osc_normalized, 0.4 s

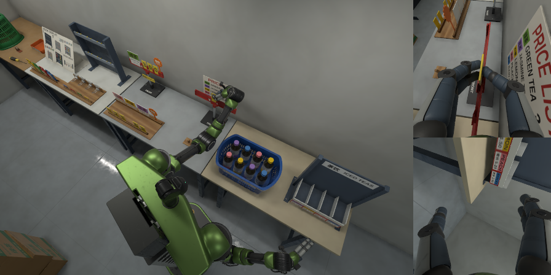R 465 -537 109, 90 -20 -39, 43 29 85, 126, tips 0 -75 146, 12 74 147, -12 74 147. L 686 496 294, -35 67 -65, 91 40 -7, 0, tips 0 6 145, 12 -9 146, -12 -8 146. Base. Camera 4 -285 1442, 32 41 -86, 78 -62 -1

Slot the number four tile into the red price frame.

[0.000, 0.000, 0.000, 0.000, 0.000, 0.000, -1.00, 0.000, 0.000, 0.000, 0.000, 0.000, 0.000, 0.000, 0.000, 0.000, 0.000, -0.002, -0.060, 0.000, 0.000, 0.000, 1.00, 0.000, 0.000, 0.000, 0.000, 0.000, 0.000, 0.000, 0.000, 0.000, 0.000, 0.000, 0.000]
